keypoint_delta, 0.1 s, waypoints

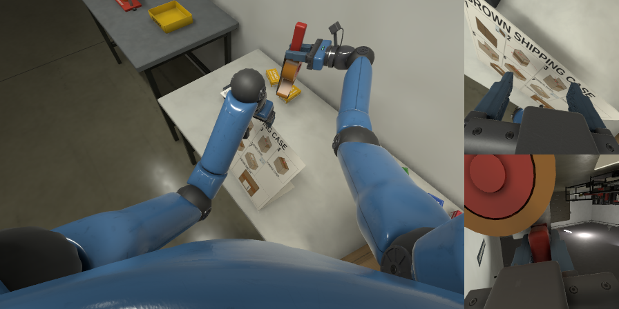R 210 492 685, -84 22 49, -48 11 -87, 26. L 82 546 433, 21 91 34, 87 -2 -50, 80. Base. Head 0 61. Camera 1654, 0 88 48, 100 0 0

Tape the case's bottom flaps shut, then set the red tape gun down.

R499499497488499478513494523 L500499497500500501499500500 B413479411 E501500
